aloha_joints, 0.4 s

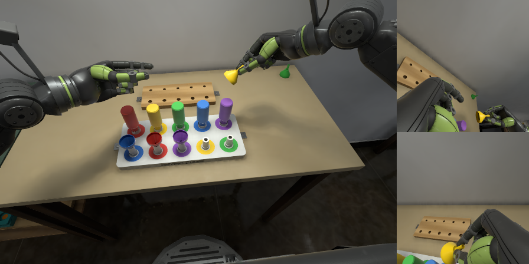R joints 70 61 -54 111 86 -61 70, 500 -160 200, -6 73 -68, 99 -7 -16, 0, tips 16 36 124, 16 54 125, 6 45 66, -10 42 59, -22 41 53. L joints 41 55 -35 127 75 -36 107, 451 69 242, 0 -100 0, -94 0 35, 39, tips 15 -10 124, 15 -84 125, 6 -44 74, -10 -40 66, -21 -39 59. Torso joints 345. Base. Camera 96 -8 486, 60 -6 -80, -10 -99 0
[0.719, 0.968, -0.604, 2.211, 1.306, -0.632, 1.871, 0.40, 0.015, -0.010, 0.124, 0.015, -0.084, 0.125, 0.006, -0.044, 0.074, -0.010, -0.040, 0.066, -0.021, -0.039, 0.059, 1.224, 1.068, -0.938, 1.939, 1.502, -1.057, 1.221, 0.00, 0.016, 0.036, 0.124, 0.016, 0.054, 0.125, 0.006, 0.045, 0.066, -0.010, 0.042, 0.059, -0.022, 0.041, 0.053, 0.345, 0.000, 0.000, 0.000]

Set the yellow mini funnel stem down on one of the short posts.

[0.719, 0.968, -0.604, 2.211, 1.306, -0.633, 1.871, 0.41, 0.015, -0.010, 0.124, 0.015, -0.084, 0.125, 0.006, -0.044, 0.074, -0.010, -0.040, 0.066, -0.021, -0.039, 0.059, 1.133, 1.028, -0.919, 2.059, 1.430, -0.860, 1.545, 0.00, 0.016, 0.038, 0.124, 0.017, 0.051, 0.125, 0.006, 0.044, 0.067, -0.010, 0.042, 0.060, -0.021, 0.040, 0.055, 0.345, 0.000, 0.000, 0.000]
